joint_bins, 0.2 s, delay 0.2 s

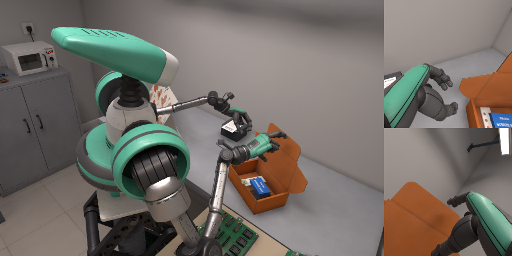R joints 19 27 -42 122 -50 -56 66, 540 -90 266, 86 -6 -50, 50 1 87, 96, tips 15 -12 123, 24 104 125, 6 107 125, -10 40 66, -22 39 60. L joints 31 38 -23 103 47 -59 56, 578 149 193, 15 -65 -75, -97 -23 1, 34, tips 15 -23 124, 24 -71 125, 6 -72 125, -10 -40 66, -21 -39 59. Torso joints 321. Base. Camera -92 -680 843, 36 77 -54, 92 -39 5

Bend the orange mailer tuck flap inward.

128 127 127 126 126 129 130 255 128 128 128 128 128 128 128 128 128 128 128 128 128 128 128 130 127 128 125 129 128 126 95 128 128 128 128 128 128 128 128 128 128 128 128 128 128 128 128 128 128 128
